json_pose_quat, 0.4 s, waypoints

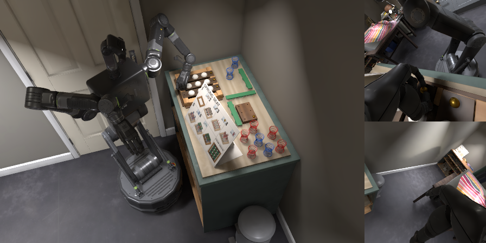R 398 -174 463, 0 0 -100, 100 0 0, 96, tips 15 -12 123, 21 106 124, 4 106 125, -13 107 122, -28 104 102. L -20 439 58, 0 -2 -100, -30 95 -2, 6, tips 18 -32 105, 19 -61 107, 7 -45 62, -10 -43 56, -22 -42 51. Base. Camera 1188 -463 1607, -50 36 -79, 66 75 -8
{"right": {"position": [0.398, -0.174, 0.463], "rotation": [0.001, -0.707, -0.707, 0.000], "gripper": 0.096, "thumb": [0.015, -0.012, 0.123], "index": [0.021, 0.106, 0.124], "middle": [0.004, 0.106, 0.125], "ring": [-0.013, 0.107, 0.122], "little": [-0.028, 0.104, 0.102]}, "left": {"position": [-0.020, 0.439, 0.058], "rotation": [0.001, 0.151, -0.988, 0.012], "gripper": 0.006, "thumb": [0.018, -0.032, 0.105], "index": [0.019, -0.061, 0.107], "middle": [0.007, -0.045, 0.062], "ring": [-0.010, -0.043, 0.056], "little": [-0.022, -0.042, 0.051]}, "base": [0.000, 0.000, 0.000]}

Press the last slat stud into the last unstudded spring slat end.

{"right": {"position": [0.397, -0.175, 0.463], "rotation": [0.000, -0.707, -0.707, 0.001]}, "left": {"position": [-0.008, 0.442, 0.085], "rotation": [-0.002, 0.151, -0.988, 0.008], "gripper": 0.015, "thumb": [0.017, -0.026, 0.105], "index": [0.018, -0.067, 0.107], "middle": [0.007, -0.044, 0.068], "ring": [-0.010, -0.041, 0.060], "little": [-0.021, -0.040, 0.054]}, "base": [0.000, 0.000, -0.001]}
